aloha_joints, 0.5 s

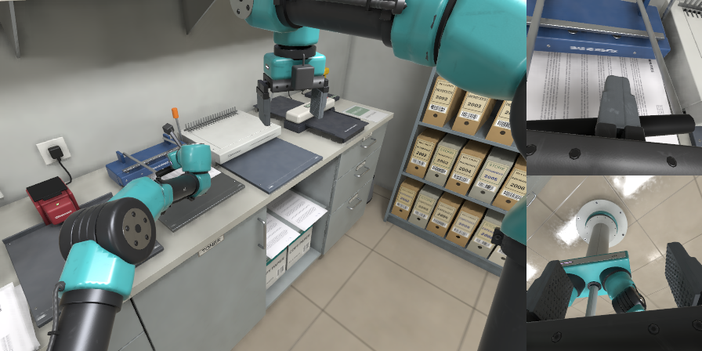R joints -24 13 83 -18 92 24, 524 -231 431, 0 0 -100, 0 -100 0, 94. L joints -19 71 55 -104 44 109, 953 -2 137, 87 29 -41, 35 -94 7, 0. Camera 54 -27 639, 79 -25 -57, -30 -95 0
[-0.327, 1.233, 0.962, -1.823, 0.764, 1.911, 0.00, -0.414, 0.229, 1.452, -0.320, 1.604, 0.426, 1.00]

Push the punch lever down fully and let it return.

[-0.328, 1.213, 0.896, -1.990, 0.804, 1.939, 0.00, -0.414, 0.229, 1.452, -0.320, 1.604, 0.426, 1.00]
